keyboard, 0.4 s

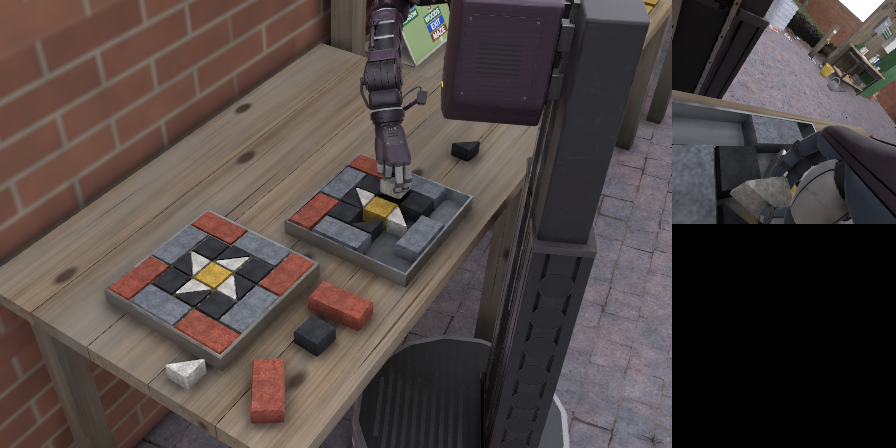R 121 926 1202, 0 100 0, 18 0 -98, 24, tips 13 20 105, 20 57 105, 5 56 105, -9 36 47, -18 35 43. Base. Camera 1002, 0 65 76, 100 0 0

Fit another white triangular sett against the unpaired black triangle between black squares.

> a1 f1 w1 x14
